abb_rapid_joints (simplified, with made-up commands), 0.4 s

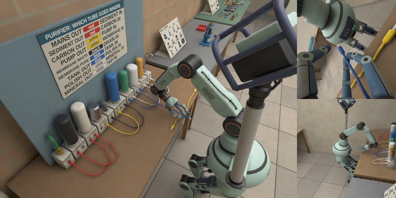R joints 11 42 96 -2 94 -4, 268 -74 855, -88 11 -47, 47 -6 -88, 29, tips 0 -52 147, 7 4 146, -7 3 146. Torso joints 204. Base. Camera 48 754 1766, 37 -63 -68, -86 -51 0
MoveAbsJ [10.9,42.2,95.6,-2.0,93.9,-3.5], v10, fine, tool0;
g_MoveTo 29.2;
Set_thumb [0.0,-52.2,146.9];
Set_index [7.0,4.1,146.2];
Set_middle [-6.7,3.4,145.9];
Set_torso [203.6];
Set_base [0.0,0.0,0.0];

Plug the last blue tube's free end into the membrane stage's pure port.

MoveAbsJ [11.0,42.2,95.6,-2.0,93.8,-3.6], v10, fine, tool0;
g_MoveTo 11.1;
Set_thumb [0.0,-29.4,150.3];
Set_index [4.0,2.1,144.2];
Set_middle [-3.7,2.4,143.9];
Set_base [0.1,0.0,0.0];
